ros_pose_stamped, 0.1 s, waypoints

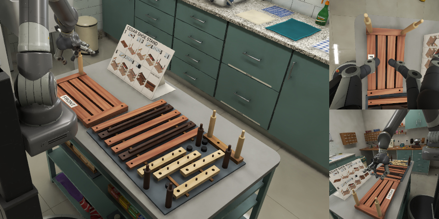R 436 478 238, 13 30 -95, 99 -4 12, 22, tips 0 -24 176, 30 124 157, 0 21 178, -30 125 157. Base. Camera -329 -988 1131, 57 57 -59, 74 -67 8
pose: {position: {x: 0.4364, y: 0.4779, z: 0.2375}, orientation: {x: -0.704, y: -0.691, z: -0.151, w: 0.062}}
gripper: {position: 0.0220}
thumb: {thumb_x: 0.0000, thumb_y: -0.0238, thumb_z: 0.1759}
index: {index_x: 0.0303, index_y: 0.1244, index_z: 0.1574}
middle: {middle_x: 0.0000, middle_y: 0.0215, middle_z: 0.1778}
ring: {ring_x: -0.0303, ring_y: 0.1247, ring_z: 0.1571}
base: {forward: 0.0000, left: 0.0000, turn_left: 0.000}

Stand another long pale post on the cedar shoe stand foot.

pose: {position: {x: 0.4715, y: 0.3836, z: 0.2374}, orientation: {x: -0.722, y: -0.672, z: -0.152, w: 0.058}}
gripper: {position: 0.0226}
thumb: {thumb_x: 0.0000, thumb_y: -0.0235, thumb_z: 0.1755}
index: {index_x: 0.0303, index_y: 0.1248, index_z: 0.1568}
middle: {middle_x: 0.0000, middle_y: 0.0209, middle_z: 0.1779}
ring: {ring_x: -0.0303, ring_y: 0.1245, ring_z: 0.1574}
